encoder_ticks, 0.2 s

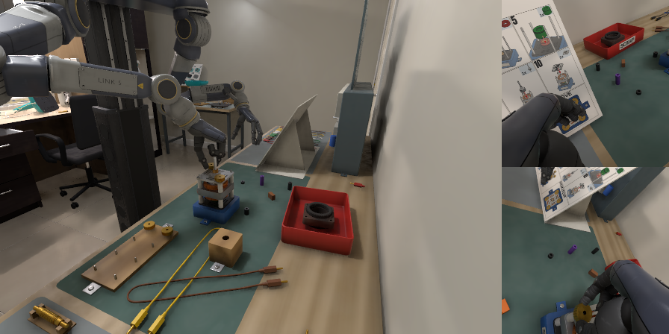R joints 46 65 -112 109 53 -43 10, 377 -26 933, -1 0 -100, 45 89 -1, 8, tips 9 30 123, 15 61 125, 7 44 69, -10 40 61, -21 40 55. L joints 10 -26 48 113 63 -87 -43, 242 307 903, 1 -43 -90, -100 -2 0, 95, tips 15 8 124, 21 -101 126, 4 -102 125, -13 -102 121, -28 -100 105. Torso joints 685. Base. Camera 855 -502 1202, -53 75 -39, 81 58 2
2572,2785,778,3288,2649,1554,2164,8,9,30,123,15,61,125,7,44,69,-10,40,61,-21,40,55,2159,1750,2595,3333,2761,1056,1560,95,15,8,124,21,-101,126,4,-102,125,-13,-102,121,-28,-100,105,685,0,0,2048

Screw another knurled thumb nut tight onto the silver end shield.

2600,2670,795,3340,2406,1409,2411,0,19,54,116,19,39,116,7,44,66,-10,40,58,-21,40,53,2159,1750,2594,3333,2760,1057,1561,95,15,8,124,21,-101,126,4,-102,125,-13,-102,121,-28,-101,104,685,0,0,2048
